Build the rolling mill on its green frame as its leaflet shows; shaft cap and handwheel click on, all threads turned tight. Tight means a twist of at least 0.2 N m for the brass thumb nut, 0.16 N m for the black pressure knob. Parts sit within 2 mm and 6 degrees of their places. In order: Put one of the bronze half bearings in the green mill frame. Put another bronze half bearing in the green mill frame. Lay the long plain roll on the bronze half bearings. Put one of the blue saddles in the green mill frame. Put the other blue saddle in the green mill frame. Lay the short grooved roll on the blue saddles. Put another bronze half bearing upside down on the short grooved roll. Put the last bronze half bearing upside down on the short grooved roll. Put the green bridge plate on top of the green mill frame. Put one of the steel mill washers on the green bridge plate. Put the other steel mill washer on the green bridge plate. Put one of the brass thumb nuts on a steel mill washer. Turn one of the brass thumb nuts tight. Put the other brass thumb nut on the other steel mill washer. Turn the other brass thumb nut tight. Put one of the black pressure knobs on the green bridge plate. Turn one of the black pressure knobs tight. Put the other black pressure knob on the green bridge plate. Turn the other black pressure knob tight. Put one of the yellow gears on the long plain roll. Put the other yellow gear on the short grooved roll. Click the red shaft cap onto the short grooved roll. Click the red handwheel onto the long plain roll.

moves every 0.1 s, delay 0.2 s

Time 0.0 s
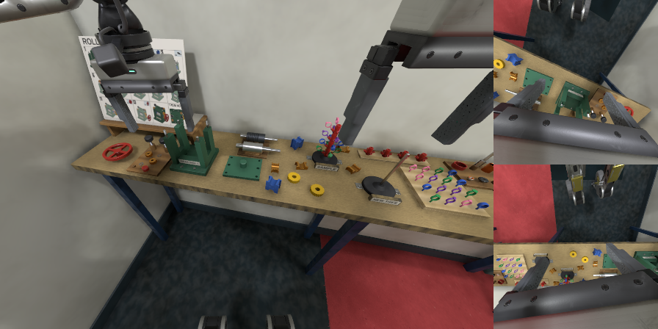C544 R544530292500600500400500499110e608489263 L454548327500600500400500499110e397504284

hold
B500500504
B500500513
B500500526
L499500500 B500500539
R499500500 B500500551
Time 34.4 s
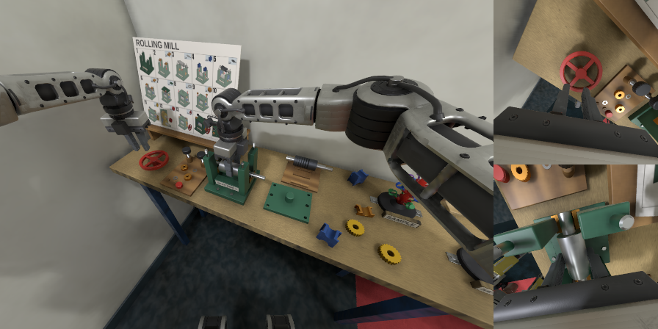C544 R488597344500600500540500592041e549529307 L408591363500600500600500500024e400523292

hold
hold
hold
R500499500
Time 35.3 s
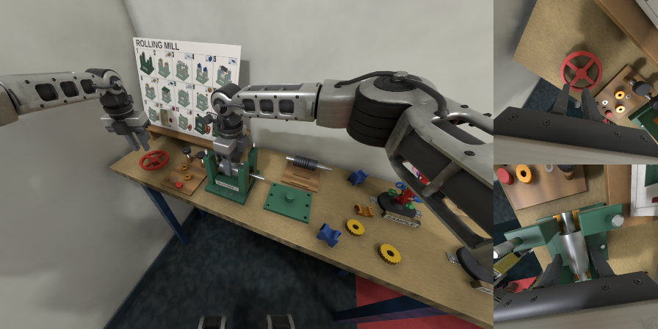C544 R488593344500600500540500592052e549527307 L408591363500600500600500500024e400523292

R503445496497504497500
R511460491497504496500
R520476485498504496500
R532498476498504496500
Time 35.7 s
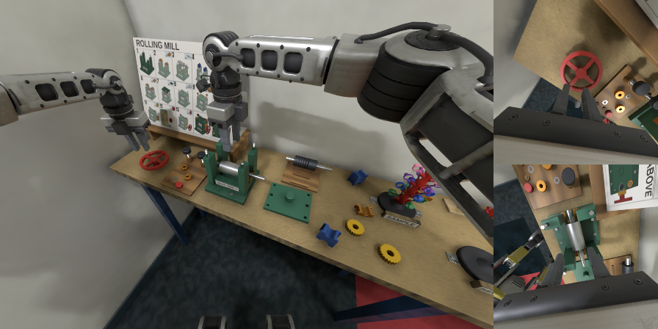C544 R489569344502600498543501590044e548515306 L408591363500600500600500500024e400523292

R542515469497504497500e549498497
R547526465497505496500
R548528463497505496500
R548529462497504496500
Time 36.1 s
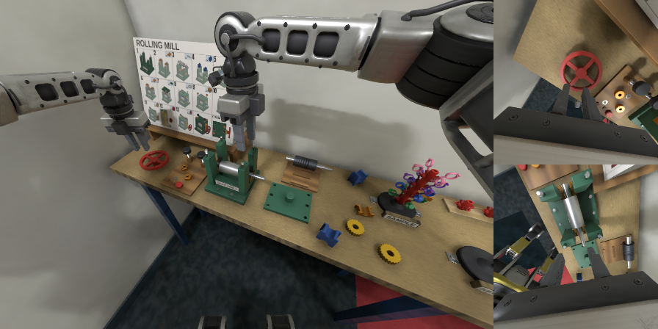C544 R501566334507600494549501587044e562511305 L408591363500600500600500500024e400523292

R549529463497504496500
R549530463497505496500
R549530463497505496500
R547528464497504496500
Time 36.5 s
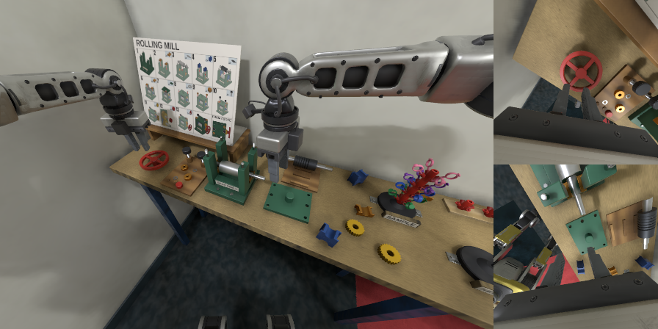C544 R522577318513599490554501584044e582514300 L408591363500600500600500500024e400523292

R545526466498504496500e535509477
R538523470498503496500
R530518476498502497500
R520512484498502498500
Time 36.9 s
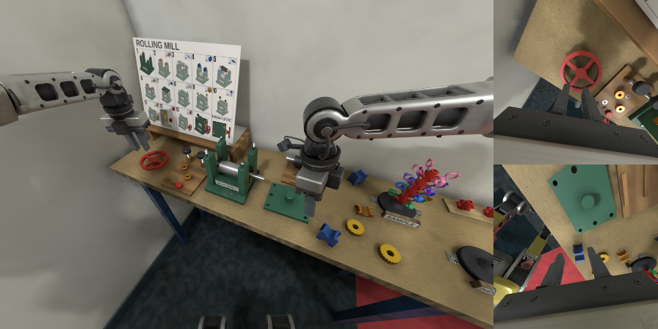C544 R542589303517598486560501580044e600520291 L408591363500600500600500500024e400523292

R512506492
R506503497
R502501499500500499500
R500500499
